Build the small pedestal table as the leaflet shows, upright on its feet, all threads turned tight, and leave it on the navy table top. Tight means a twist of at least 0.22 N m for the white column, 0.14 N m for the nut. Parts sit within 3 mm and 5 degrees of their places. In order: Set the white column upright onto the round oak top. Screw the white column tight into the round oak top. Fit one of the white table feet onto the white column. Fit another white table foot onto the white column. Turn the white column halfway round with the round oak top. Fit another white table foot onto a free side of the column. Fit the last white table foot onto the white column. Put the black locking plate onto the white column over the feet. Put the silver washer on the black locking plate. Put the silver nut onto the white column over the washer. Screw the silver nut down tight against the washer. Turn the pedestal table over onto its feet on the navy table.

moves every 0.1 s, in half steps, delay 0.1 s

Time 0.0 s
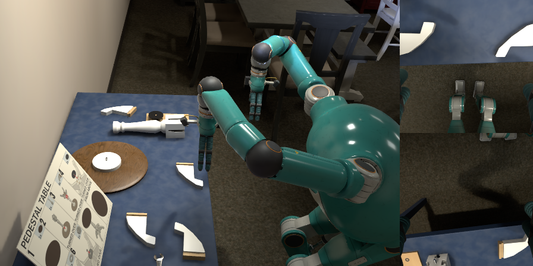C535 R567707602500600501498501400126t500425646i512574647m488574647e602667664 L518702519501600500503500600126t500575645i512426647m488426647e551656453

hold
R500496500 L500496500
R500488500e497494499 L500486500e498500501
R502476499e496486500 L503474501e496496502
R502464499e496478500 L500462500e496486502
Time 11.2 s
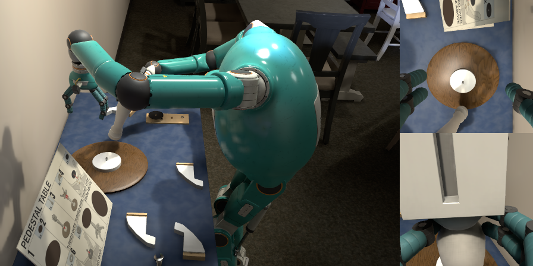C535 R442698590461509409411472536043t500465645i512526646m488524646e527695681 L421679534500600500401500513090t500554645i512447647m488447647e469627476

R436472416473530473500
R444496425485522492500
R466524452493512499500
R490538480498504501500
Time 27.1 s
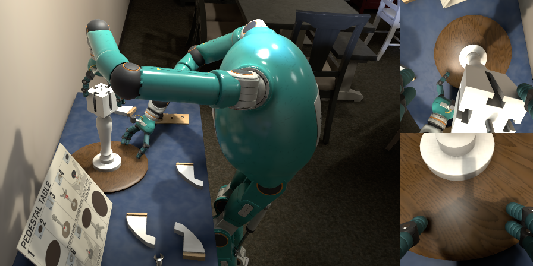C535 R449755589454582465439499579090t500446646i512553647m488553646e510687672 L430679560501600500406501533118t500568645i512433647m488433647e462627493

L541500576
L566500554
L581500530
L583500500t500498501
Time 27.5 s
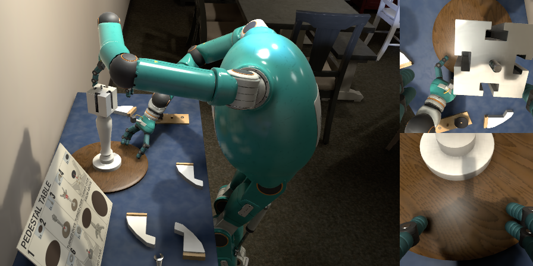C535 R449755590454582465439499579090t500446646i512553647m488553646e510687672 L438679575500600499406500533120t500570645i512433647m488433647e459627504

L578500471502498499500
L561502444t500497501
L540502425
L511502416
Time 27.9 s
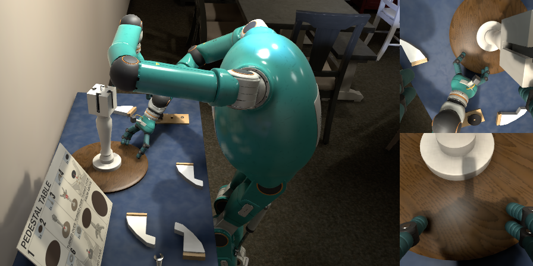C535 R449755590454582465439499579090t500446646i512553647m488553646e510687672 L454679570500600500405500533119t500569645i512433647m488433647e461626496

L482500417e530494424
L455500429t500499500
L432502447
L417502475t500501500
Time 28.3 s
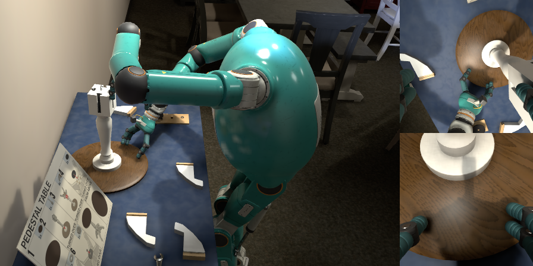C535 R449755589454582465439499579090t500446646i512553647m488553647e510687672 L452679553500600500405500533116t500566646i512433647m488433647e467625480

L414500504
L423502535t500503499
L439502556498498501500t500503499
L463500564t500503499
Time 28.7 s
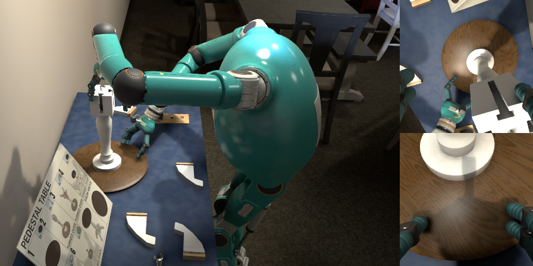C535 R449755589454582465439499579090t500446646i512553647m488553646e510687672 L435679553501600500405501532116t500566646i512433647m488433647e465627485

L485500562t500503499
L498500548
L504500534
L505500518
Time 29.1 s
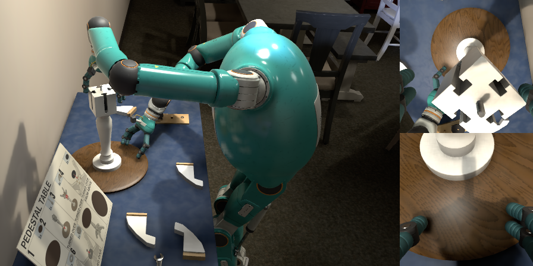C535 R449755589454582465439499579090t500446646i512553647m488553646e510687672 L430679565501600500405501531120t500570645i512433647m488433647e460628498

Lt500499501
hold
Rm500501501 Lt500498501
L496502502i500503500m500503500
